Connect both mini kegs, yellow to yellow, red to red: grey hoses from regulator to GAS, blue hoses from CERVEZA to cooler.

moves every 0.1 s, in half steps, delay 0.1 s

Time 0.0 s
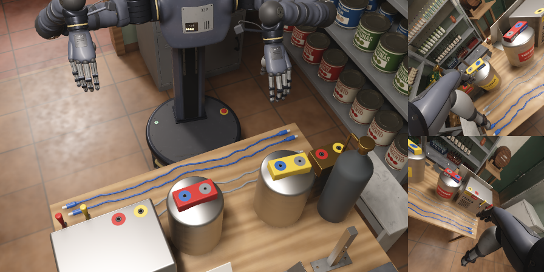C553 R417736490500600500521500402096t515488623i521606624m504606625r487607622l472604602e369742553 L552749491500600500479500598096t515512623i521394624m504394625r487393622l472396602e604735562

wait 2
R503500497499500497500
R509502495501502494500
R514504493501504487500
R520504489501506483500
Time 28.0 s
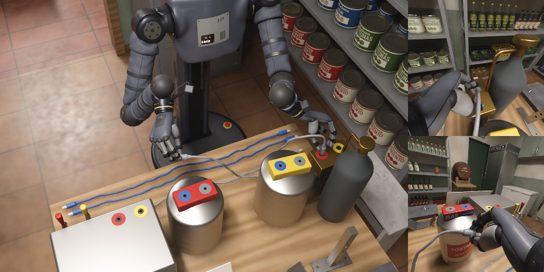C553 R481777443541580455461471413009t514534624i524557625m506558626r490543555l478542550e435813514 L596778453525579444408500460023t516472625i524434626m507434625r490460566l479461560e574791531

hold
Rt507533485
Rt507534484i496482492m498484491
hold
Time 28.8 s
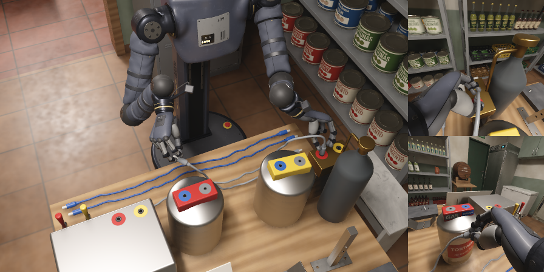C553 R481777443541580455461471413000t518541622i524548622m507559626r490543555l478542550e435813514 L596778453525579444408500460021t515471625i524435626m507435626r490460566l479461560e573791531

Rt503525487i496490496m498490495 Lt500494500i499507500m500506500
Rt504528484i496486493m498489494 Lt500494500i500506500m500501500
Rt499497503i500499501m500501503r501497511l501497509 L500500500t500499499i500507499
Ri499499502 Lt500494498i500503499m499505498
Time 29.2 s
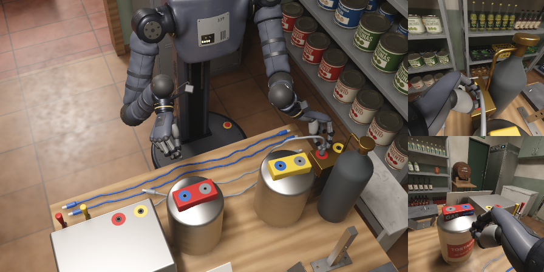C553 R482777443541580455461471413000t516547621i525551624m506549622r490543555l478542550e436813514 L596778453525579444408500460009t515465625i524444626m507439626r490460566l479461560e573791532

Rt500502500i496499500m500500501r500499507l501498506 Lt502475489i497511495m499515493r500500498l500500498
Rt502520490i495487494m499491495r500501499l500501499 Lt504469486i497513494m499518492
Rt502519491r500500497l501501497 L495496506t501488496i499505498m500507497r500500499l500500499e488506501
Rt501509496i497492497m500496498r500500497 L491494516t500503501i501498501m500498501r500500501l500500501e477512503
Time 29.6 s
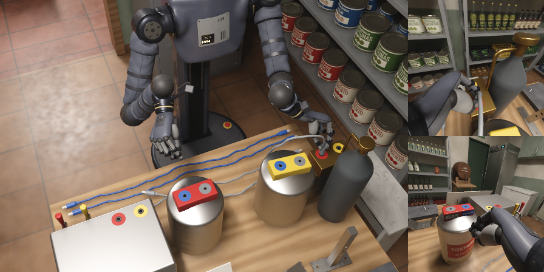C553 R482777443541580455461471413000t516549622i525552625m505547623r490541564l479539558e436813514 L596778453525579444408500460004t515463624i523448625m507440626r490460565l479461558e573791532

Rt499499500i498498500m500501501r500500497l501501498 L492494514t500505501i500496501m499497500l500500502e480510504
Rt499495501i499500500m500503502r500500497l500500498 Lt500506500i500496500m499496500r500500501e490504502
Rr500500497l500500498 Lt500506500i499497500m500495500
Rr500501498l500500499 Lt500507500i500489499m500493500
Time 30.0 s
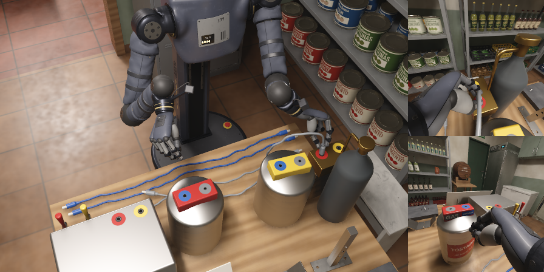C553 R481777442541580455461471413000t516548622i525553626m505547624r490541560l479540555e436813514 L595778455525579444408500460012t515467625i525442626m507437626r490460566l478461560e570793532

Rr499501500 Li500489499m500498500
Rt499497500l500500501 Li499492499m500500499
Ri500499500 Li499499500
Rm499503501r500500501
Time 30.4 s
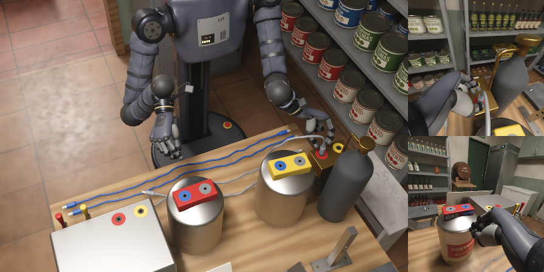C553 R482777443541580455461471413000t516548621i525553626m505547624r490541559l479540554e435813514 L595778456525579444408500460026t515473625i524432625m507432626r490460566l478461560e570793532

Rt499497501m499503502
hold
hold
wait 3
L503500497
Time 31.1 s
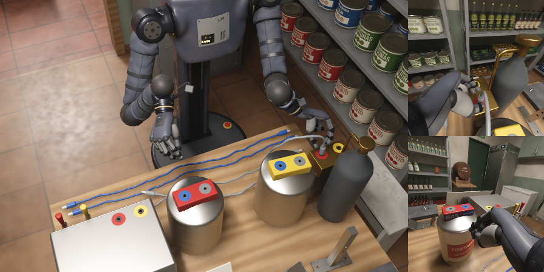C553 R481777443541580455461471413000t516547621i525553626m504548625r490541560l478540555e435813514 L595778456525579444408500460026t515474625i523433625m507433625r490460566l478461560e570793532

L506502492e512494499
Ri499499500 L507504490e519492497
L509504491e516492498
L505502494e509496500
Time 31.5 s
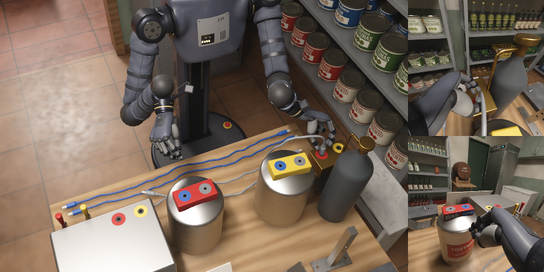C553 R482777443541580455461471413000t516547621i525553626m504548625r490541560l478540555e435813514 L596778454525579444408500460026t515474625i523433625m507433625r490460566l478461560e572792532

hold
L500500500
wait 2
L497500501t500494500i500505500m500505500
hold
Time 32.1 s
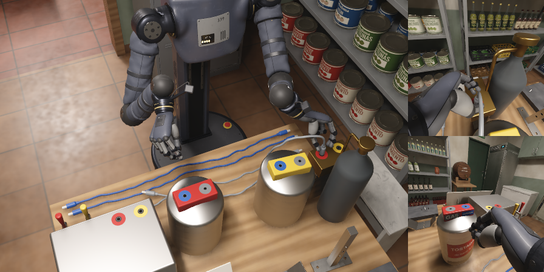C553 R482777443541580455461471413000t516547621i525553626m504548625r490541560l478540555e435813514 L597778453525579444408500460026t515474625i523433625m507433625r490460566l478461560e573791532

L497500501t500494500i500505500m500505500
Lt500494500i500505500m500505500
Lt500495500i500505500m500505500
Lt500494500i500505500m499500500
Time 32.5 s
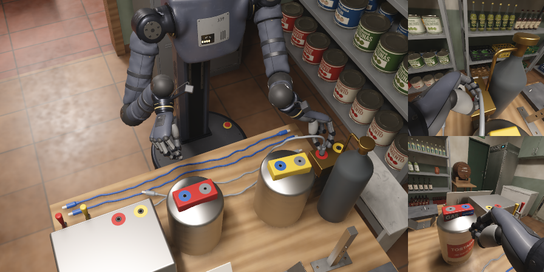C553 R481777443541580455461471413000t516547621i525553626m504548625r490541560l478540555e435813514 L596778453525579444408500460013t515467625i524439625m507438626r490460566l478461560e573792532

Lt500499499i500505500
Li500505500
Ri500498499 Li500506500
Lt501488497i499504498m500505498l500500499
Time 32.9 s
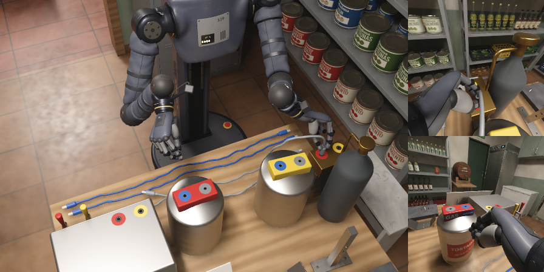C553 R481777443541580455461471413000t516547621i525553626m504548625r490541560l478540555e435813514 L596778453525579444408500460009t515465625i524445626m506438626r490460566l478461560e573792532

Lt503469487i497512493m500514493r500499498l500500498
Ri499499500 Lt507455474i495520488m499522488r500500497l501500497
Lt508454469i495522487m498525486r500500497
Li495521488r500500497l501499498
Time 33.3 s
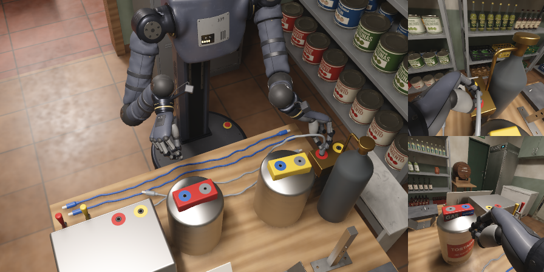C553 R482777443541580455461471413000t516547621i525553626m504548625r490541560l478540555e435813514 L596779453525579444408500460002t515461624i523448624m506438625r490460564l478461558e573792532

Lr500500497l501500498
Ll500500498
Lt507456470r500500497l500500498
hold
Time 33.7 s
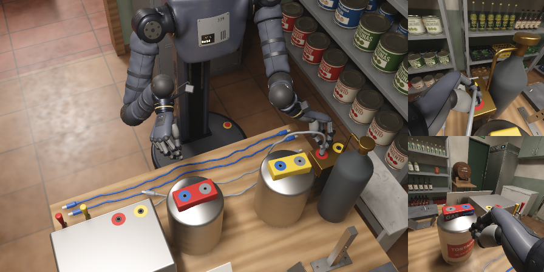C553 R482777443541580455461471413000t516546621i525553626m504548625r490541560l478540555e436813514 L596778454525579444408501460000t516459623i523449624m507438625r490460561l479460555e573792532

L498500499i495521489r500499497l500499498
L499508497e508502501
L501516494e514502504
L501526492r500499498l500499498e513504506
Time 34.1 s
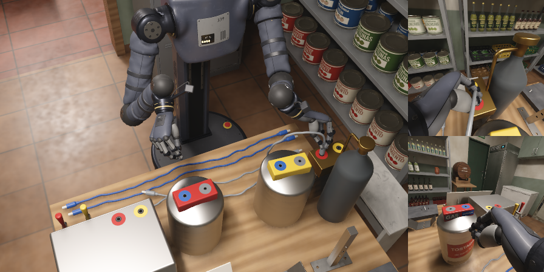C553 R482777443541580455461471413000t516546621i525553626m504548625r490541560l478540555e436813514 L596778454525579444408501460000t515459623i523450623m507438625r490459558l478459553e573792532

L502532490e509506509
L502540490e510510511
L501546492r500498499e510512511
L501544492
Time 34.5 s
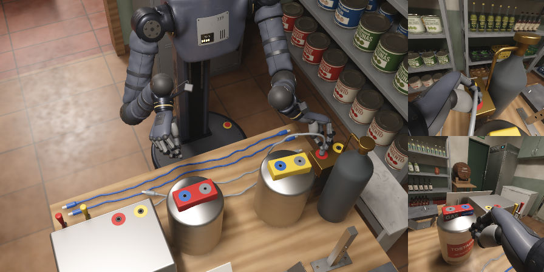C553 R481776444541579455461471413000t516546621i525553626m504548625r490541560l478540555e435813514 L596780453526577442408501460000t516459623i523451623m508438624r490458556l478458551e576791532

hold
hold
hold
hold
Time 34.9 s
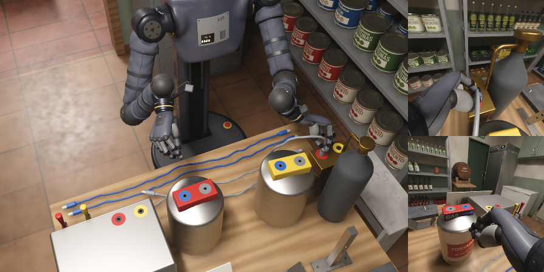C553 R481777443541579455461471413000t516546621i525553626m504548625r490541560l478540555e435813514 L597781452526578443408501460000t519457623i523452623m507439622r490457555l478458551e577791533

hold
R499504497 L496526498t504459472m497523490
R490518498505500504500t500495501i500501500m500504501r500500501l501500501 L498512499t502464477i496514491m497520492r500500501l500500501
R480536500510498511500t499486502i501510501m499513502r500500502l501499502 L499500502t498487493i499500498m498507498r500503503l501502503
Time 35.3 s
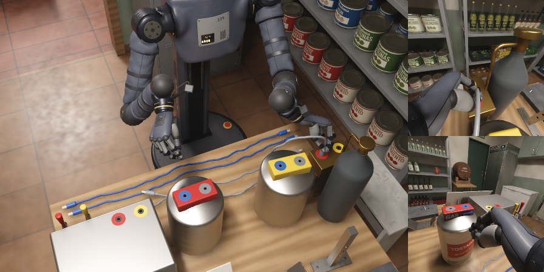C553 R481777443541580455461471412000t516546621i525553626m504548625r490541560l478540555e435813514 L597782452526578443408502460000t520456622i523450624m508439623r490457555l478458551e577791533

R467556500517498516500t499477502i501516501m499520502r500498503l500499504 L500496500t495513501i501485501m497494502r500504506l501503505
R454566504520500520500t499479501i500519500m501520500r500498503l500499504 Lt494522502i501477503m496490502r500502509l500501504
R449570510521498522500i499511499r500499503l500500502 Lt494524502i501481502m499489502l500501503
R449572510521498522500m502505499l500500501 L498498505t497516501m500493501
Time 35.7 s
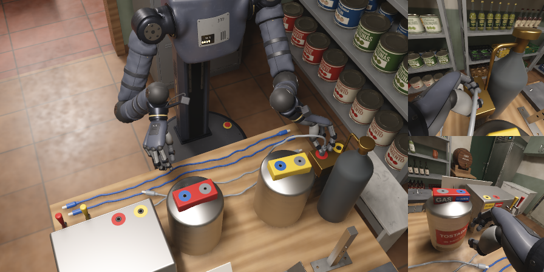C553 R473790444530589467466478409031t515524623i525570627m504570626r490539564l479539559e429814519 L597781452525579444408501460023t516471624i524434625m506432625r490460563l478461556e577791532

R449574510519498522500i499500499m501501500 L494490519t499504500i500497500m500498500l500500502e471518507
R450574513520498520500t500500501r500501501 L489484539498502499500m500501500l501500502e448534514
R450574519520496520500 L491482564495504496500e453548527
R452574520518494519500t500501501m501499500 L505484581492506494500t501499500l500500502e478554543
